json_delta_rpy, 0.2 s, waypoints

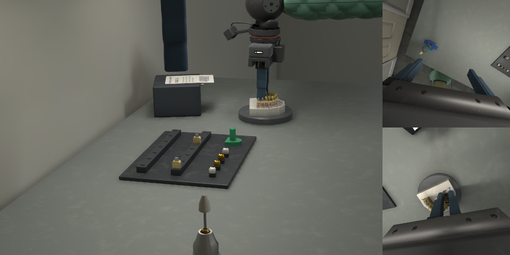R 593 -718 51, 3 0 -100, -32 -95 -1, 13. L 773 72 319, 0 0 -100, 0 -100 0, 110. Base. Camera 762 699 437, 0 -95 -31, -100 1 -4

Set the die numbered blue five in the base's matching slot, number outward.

{"right": {"position": {"x": 0.3, "y": 0.2, "z": -0.2}, "rotation": {"roll": 0.0, "pitch": -0.1, "yaw": 0.0}, "grip": 0.25}, "left": {"position": {"x": 0.4, "y": 0.0, "z": -0.3}}}
